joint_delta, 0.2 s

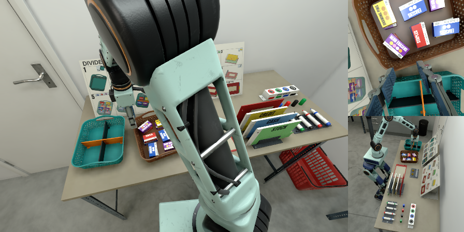R joints -51 25 -22 102 12 55 103, 430 272 117, 0 2 -100, -98 -20 0, 49. Torso joints 332. Base. Camera -2 128 616, 66 -6 -75, -9 -100 0

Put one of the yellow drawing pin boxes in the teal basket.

R562485493525490489401500 B500500500
